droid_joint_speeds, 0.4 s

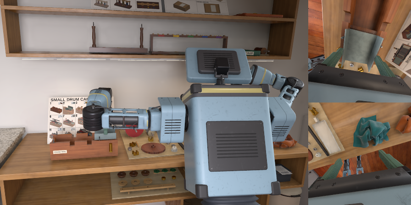R joints 139 49 -84 119 -63 103 -106, 381 -204 280, 0 0 -100, 0 -100 0, 110. L joints 119 93 -86 104 92 -99 -74, 370 559 144, 0 1 -100, 100 9 0, 97. Torso joints 429. Base. Camera -1065 449 654, 96 -11 -24, -11 -99 2

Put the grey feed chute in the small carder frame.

[0.00, 0.00, 0.00, 0.00, 0.00, 0.00, 0.00, 0.00, -0.05, 0.01, -0.03, 0.01, -0.01, 0.07, 0.00, 0.19, 0.000, 0.000, 0.000, 0.000]
